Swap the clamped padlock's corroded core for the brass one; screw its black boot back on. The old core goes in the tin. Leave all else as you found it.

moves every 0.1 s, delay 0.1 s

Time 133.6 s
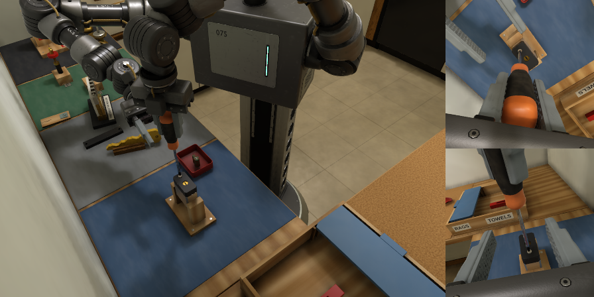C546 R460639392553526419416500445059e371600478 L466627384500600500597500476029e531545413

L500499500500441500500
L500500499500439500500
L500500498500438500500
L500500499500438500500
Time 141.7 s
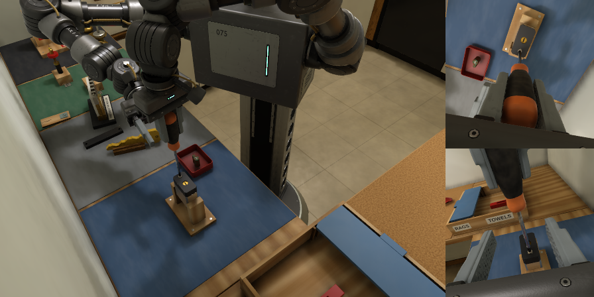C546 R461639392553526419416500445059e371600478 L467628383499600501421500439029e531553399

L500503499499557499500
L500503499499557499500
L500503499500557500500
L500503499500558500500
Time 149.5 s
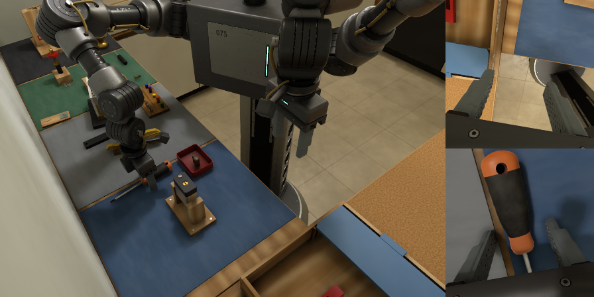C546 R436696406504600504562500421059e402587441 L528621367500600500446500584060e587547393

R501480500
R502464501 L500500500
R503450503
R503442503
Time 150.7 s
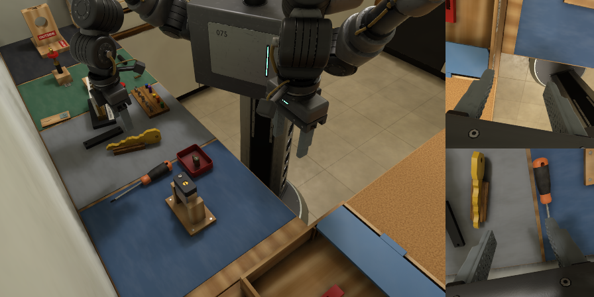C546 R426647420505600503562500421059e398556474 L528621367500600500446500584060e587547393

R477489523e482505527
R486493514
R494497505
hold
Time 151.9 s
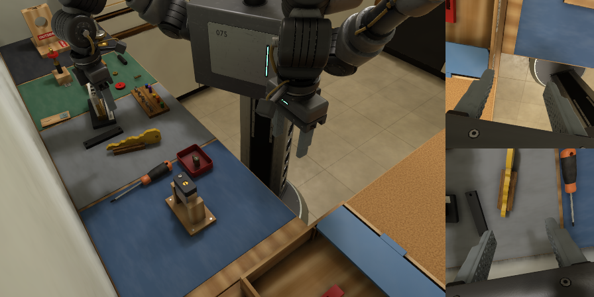C546 R415641431505600504562500421059e391557487 L528621367500600500446500584060e587547393

hold
hold
hold
hold
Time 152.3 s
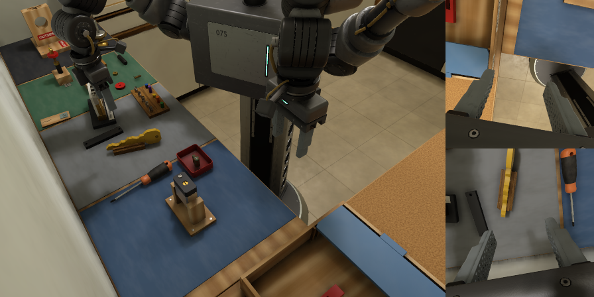C546 R415641431505600504562500421059e391557487 L528621367500600500446500584060e587547393

hold
hold
hold
hold
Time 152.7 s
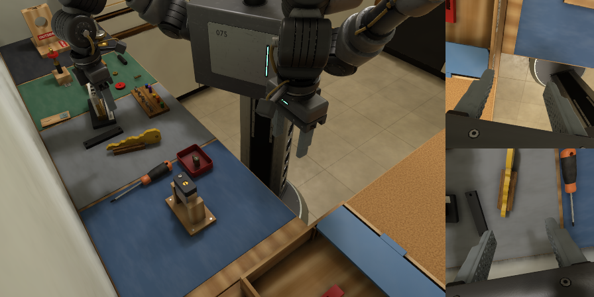C546 R415641431505600504562500421059e391557487 L528621367500600500446500584060e587547393

done
